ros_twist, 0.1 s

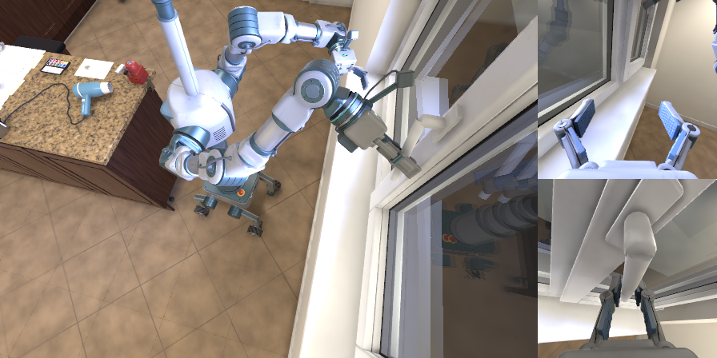R 673 -219 1496, 89 -21 -41, 10 -78 62, 19. L 537 124 1285, 48 -87 -9, -87 -49 9, 96. Base. Camera 532 -494 1920, -18 36 -92, 93 36 -4

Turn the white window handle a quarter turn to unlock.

right_twist: {linear: {x: 0.002, y: -0.048, z: 0.046}, angular: {x: -0.75, y: -0.09, z: 0.00}}
right_gripper: {position: 0.000}
left_twist: {linear: {x: 0.000, y: -0.004, z: 0.001}, angular: {x: 0.00, y: 0.00, z: 0.00}}
left_gripper: {position: 0.096}
cmd_vel: {linear: {x: 0.000, y: 0.000}, angular: {z: 0.00}}
